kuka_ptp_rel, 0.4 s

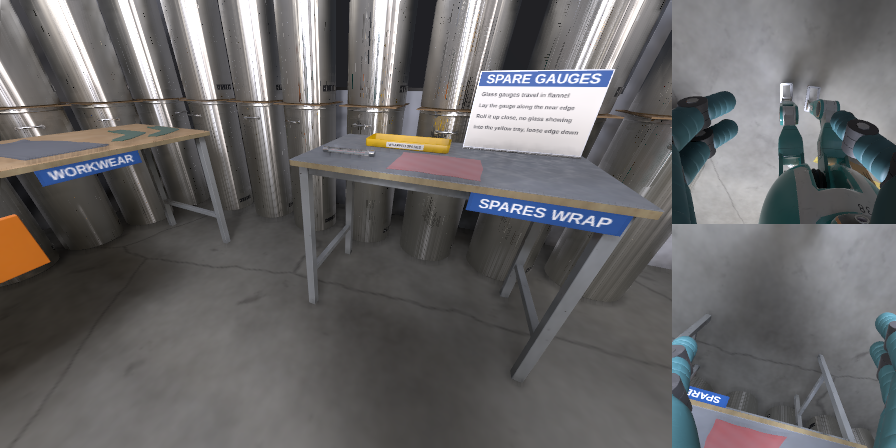R joints 157 51 -141 102 -32 64 128, 419 -152 1131, -1 0 -100, 0 100 0, 126, tips 0 -75 146, 12 74 147, -12 74 147. L joints 154 52 -137 101 -35 66 -49, 425 147 1136, 0 -1 -100, 0 -100 1, 69, tips 0 44 145, 12 -43 146, -12 -43 146. Torso joints 481. Base. Head 0 30. Camera 198 0 1060, 87 0 -50, 0 -100 0

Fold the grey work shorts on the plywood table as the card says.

L: GRIP(70.1)
SET_base({forward 23.6, left -3.7, turn_left 1.46})
